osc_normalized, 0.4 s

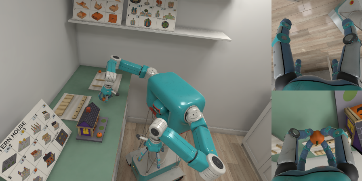R 473 -222 132, 15 -17 -97, 98 -11 17, 28, tips 0 -20 122, 21 0 123, 0 22 123, -20 0 123. L 384 327 138, 0 0 -100, 0 -100 0, 126, tips 0 73 123, 73 0 123, 0 -73 123, -73 0 123. Base. Camera 768 744 934, -41 -71 -58, -89 44 10

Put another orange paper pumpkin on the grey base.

[0.188, 0.558, 0.075, -0.031, -0.031, 0.315, 0.80, 0.000, 0.000, 0.000, 0.000, 0.000, 0.000, 0.000, 0.000, 0.000, 0.000, 0.000, 0.000, 0.000, 0.000, 0.000, 0.000, 0.000, 0.000, -1.00, 0.000, 0.000, 0.000, 0.000, 0.000, 0.000, 0.000, 0.000, 0.000, 0.000, 0.000, 0.000, 0.000, 0.000, 0.000]
